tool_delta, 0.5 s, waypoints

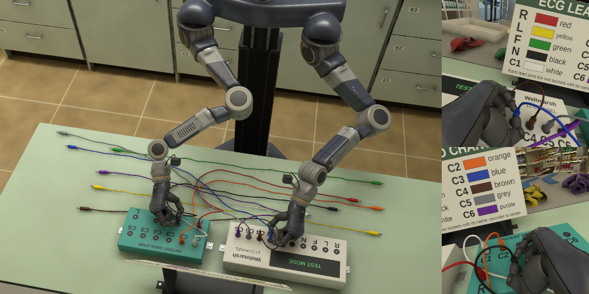R -126 1361 738, 59 69 -43, -58 -1 -82, 1, tips 18 35 106, 19 57 108, 6 45 62, -10 43 55, -22 42 50. L 161 1345 675, -70 69 -18, -25 0 97, 2, tips 18 -35 106, 20 -57 108, 6 -46 62, -10 -43 56, -22 -42 51. Base. Camera 1427, 1 80 61, 100 -1 0

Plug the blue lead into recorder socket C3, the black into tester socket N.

R491499508500500500499t502516491i502486491m500500500r500500501l500500501 L491501508500500500498t501483491i502515490m500500500r500500500l500500500 B500500500
